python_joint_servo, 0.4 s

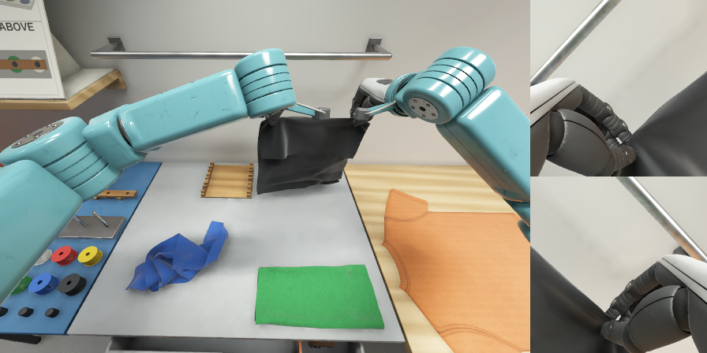R joints 73 41 -43 115 31 -87 48, 615 -215 1046, 38 0 -93, 93 -1 38, 0, tips 16 42 123, 20 55 125, 4 53 124. L joints 95 9 -73 94 27 -92 73, 618 -18 1046, 37 0 -93, -93 1 -37, 0, tips 15 -42 123, 22 -55 125, 4 -55 124. Torso joints 236. Base. Head 0 45. Camera 179 0 1292, 71 0 -71, 0 -100 0
right.servo_j([1.273, 0.716, -0.746, 2.005, 0.538, -1.524, 0.841])
right.gripper.move(0.000)
right.move_thumb(0.016, 0.042, 0.123)
right.move_index(0.020, 0.055, 0.125)
right.move_middle(0.004, 0.053, 0.124)
left.servo_j([1.663, 0.163, -1.277, 1.644, 0.473, -1.612, 1.266])
left.gripper.move(0.000)
left.move_thumb(0.015, -0.042, 0.123)
left.move_index(0.022, -0.055, 0.125)
left.move_middle(0.004, -0.055, 0.124)
torso.move(0.236)
base.move(0.000, 0.000, 0.000)
head.move(0.001, 0.785)

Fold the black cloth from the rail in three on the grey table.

right.servo_j([1.276, 0.716, -0.745, 2.009, 0.538, -1.528, 0.842])
right.move_thumb(0.017, 0.054, 0.119)
right.move_index(0.020, 0.046, 0.122)
right.move_middle(0.004, 0.051, 0.123)
left.servo_j([1.665, 0.163, -1.274, 1.647, 0.476, -1.618, 1.264])
left.move_thumb(0.017, -0.052, 0.119)
left.move_index(0.021, -0.047, 0.121)
left.move_middle(0.004, -0.052, 0.123)
head.move(0.003, 0.784)
